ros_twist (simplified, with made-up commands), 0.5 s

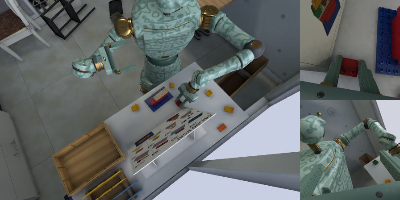R 428 -209 355, -26 96 -11, 94 22 -27, 110. L 567 24 21, 28 -51 -81, -88 -47 0, 30. Base. Camera 898 -127 942, -38 -2 -93, 11 99 -7

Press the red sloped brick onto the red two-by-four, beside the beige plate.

right_twist: {linear: {x: 0.000, y: 0.000, z: 0.000}, angular: {x: 0.00, y: 0.00, z: 0.00}}
right_gripper: {position: 0.110}
left_twist: {linear: {x: -0.036, y: -0.045, z: 0.090}, angular: {x: 0.00, y: 0.00, z: 0.05}}
left_gripper: {position: 0.000}
cmd_vel: {linear: {x: 0.000, y: 0.000}, angular: {z: 0.000}}
